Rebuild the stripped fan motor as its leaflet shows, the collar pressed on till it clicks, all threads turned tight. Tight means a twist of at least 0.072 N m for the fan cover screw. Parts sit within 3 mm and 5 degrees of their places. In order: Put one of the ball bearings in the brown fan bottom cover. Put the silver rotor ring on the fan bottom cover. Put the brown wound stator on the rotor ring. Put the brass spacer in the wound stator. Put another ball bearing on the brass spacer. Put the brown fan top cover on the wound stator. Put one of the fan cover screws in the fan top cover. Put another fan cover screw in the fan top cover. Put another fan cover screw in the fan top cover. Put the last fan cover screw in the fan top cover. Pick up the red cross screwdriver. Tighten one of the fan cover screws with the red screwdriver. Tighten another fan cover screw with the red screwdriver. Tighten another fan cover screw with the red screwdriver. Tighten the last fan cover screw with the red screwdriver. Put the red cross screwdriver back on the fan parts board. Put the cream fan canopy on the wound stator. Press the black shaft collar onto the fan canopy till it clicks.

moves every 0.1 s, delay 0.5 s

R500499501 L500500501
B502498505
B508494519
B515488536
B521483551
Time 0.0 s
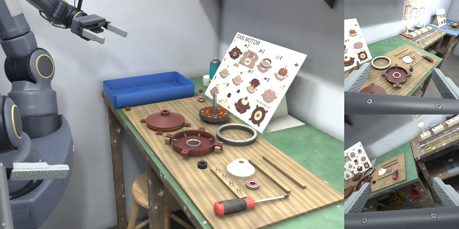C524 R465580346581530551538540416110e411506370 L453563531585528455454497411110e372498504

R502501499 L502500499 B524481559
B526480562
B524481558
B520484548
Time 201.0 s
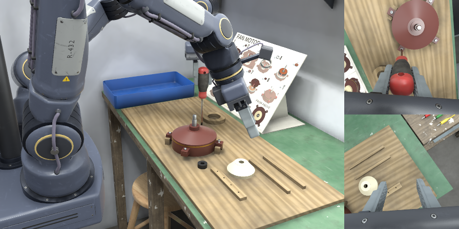C524 R541593428543590496491501400052e462503387 L521598519500600500400500505033e449538551

L499502500499513500500
hold
hold
L499498500
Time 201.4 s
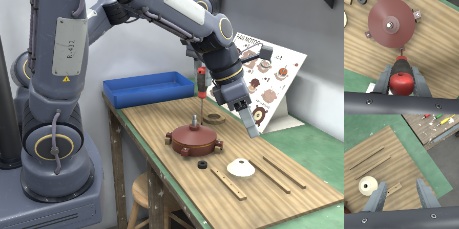C524 R541593428543590496491501400052e462503387 L521598519500600500441500581033e451543553

L499495500500496500500
L499495500500475500500
L498497500500453499500e498495499
L499498500500442499500
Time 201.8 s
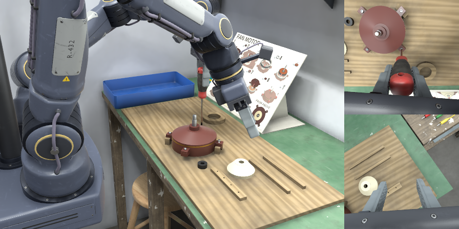C524 R541593428543590496491500400052e462503387 L521598519500600500470500595033e451544553

L499499500499441500500
L499499499499440500500
L499499500500440500500
L499499500500440500500
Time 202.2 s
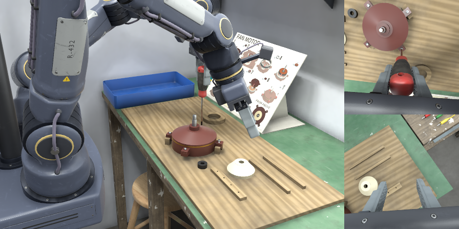C524 R541593428543590496491500400052e462503387 L521597519500600500446500584033e451543553

L499499500500440499500
L499498500500441499500
L498499500500441500500
L499499500500440500500
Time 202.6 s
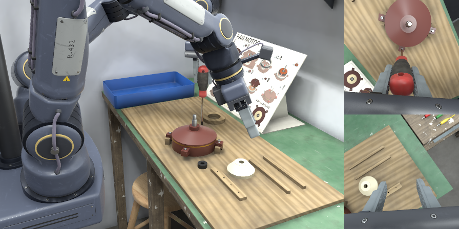C524 R541593428543590496491500400052e462503387 L521597519500600500401500512033e450540551

L499499500500441500500
L499498500500441499500
L499499500500440499500
L499499500500440500500
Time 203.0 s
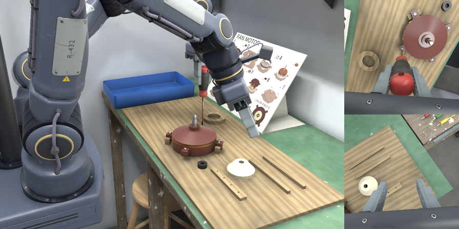C524 R541593428543590496491500400052e462503387 L521597519500600500429500430033e448535549

L499499500499440500500
L499499500500439500500
L498499500500440500500
L498499499500441500500
